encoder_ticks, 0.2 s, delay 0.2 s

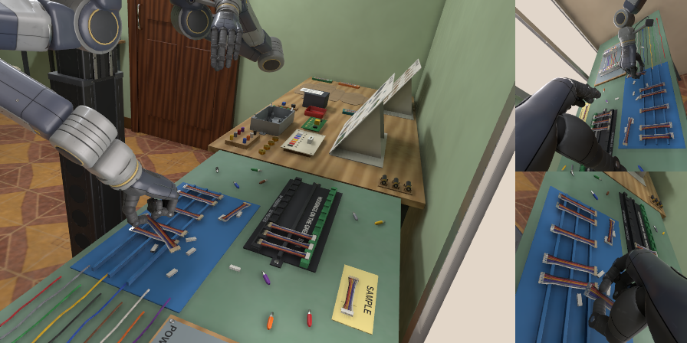R joints 103 88 -116 110 119 -51 -79, 296 -319 74, 0 1 -100, 39 92 1, 3, tips 18 34 106, 19 59 108, 6 44 65, -10 42 58, -22 41 53. L joints 46 75 -42 144 96 -84 27, 248 39 319, 10 -24 -97, -37 89 -26, 96, tips 15 12 123, 21 -106 124, 4 -106 125, -13 -107 122, -28 -104 102. Torso joints 581. Base. Camera 633 -815 490, -24 87 -44, 94 33 12
3218,3046,723,3297,3405,1464,1150,3,18,34,106,19,59,108,6,44,65,-10,42,58,-22,41,53,2576,2904,1566,3683,3138,1097,2356,96,15,12,123,21,-106,124,4,-106,125,-13,-107,122,-28,-104,102,581,0,0,2048

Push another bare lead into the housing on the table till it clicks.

3120,3102,676,3313,3264,1742,1602,0,18,40,103,20,51,104,6,45,63,-10,43,57,-21,41,52,2578,2900,1563,3686,3135,1097,2355,96,15,12,123,21,-106,124,4,-106,125,-13,-107,122,-28,-104,102,582,0,0,2048
